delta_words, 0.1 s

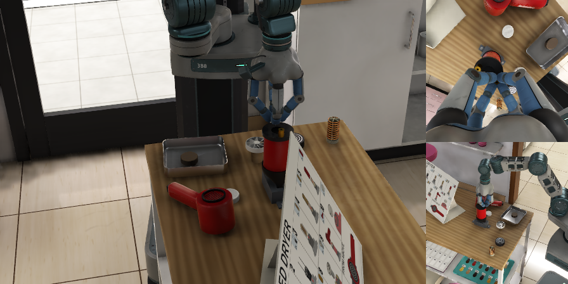R 114 712 1231, 0 100 0, -1 0 100, 6, tips 0 -12 156, 12 0 157, 0 12 157, -13 0 157. Base. Camera 901, -1 53 84, 100 3 0

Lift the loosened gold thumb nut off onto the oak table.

R right 1 up 7 cw 1 close 6t500517490i473500481m500472481r527500482 B500500500
